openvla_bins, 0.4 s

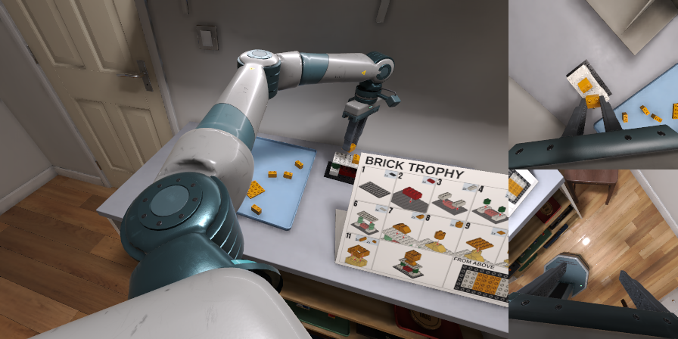R 464 388 78, 0 75 66, 38 61 -70, 128. L 337 -86 792, 0 76 66, -80 40 -46, 30. Base. Head 68 41. Camera 591, 0 -75 -66

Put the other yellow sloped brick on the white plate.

128 128 128 128 128 128 255 130 133 130 128 83 89 0 128 128 128 128 128
